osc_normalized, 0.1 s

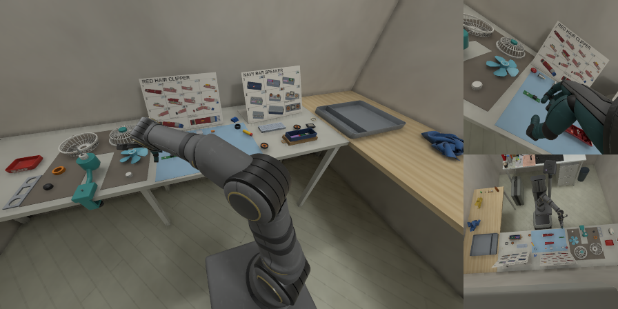R 501 290 134, 4 21 -98, 99 -14 1, 17, tips 14 19 91, 14 60 91, 6 36 62. Base. Head -16 44. Camera 18 136 549, 69 -20 -70, -27 -96 0

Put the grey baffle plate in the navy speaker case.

[0.000, 0.000, 0.000, 0.000, 0.000, 0.000, 0.59, 0.000, 0.000, 0.000, 0.000, 0.000, 0.000, 0.000, 0.000, 0.000, 0.003, 0.195, 0.000, 0.000, 0.000]
